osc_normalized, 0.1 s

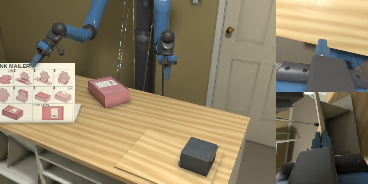R 783 -172 262, 63 -30 -71, -76 -43 -49, 7. L 365 390 154, 22 14 -97, 1 -99 -14, 0. Base. Camera 1656 919 737, -79 -44 -44, -49 87 0

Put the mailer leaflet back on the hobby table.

[0.002, 0.000, 0.018, 0.000, 0.000, 0.000, 1.00, 0.000, 0.000, 0.000, 0.000, 0.000, 0.000, 1.00, 0.000, 0.000, 0.000]
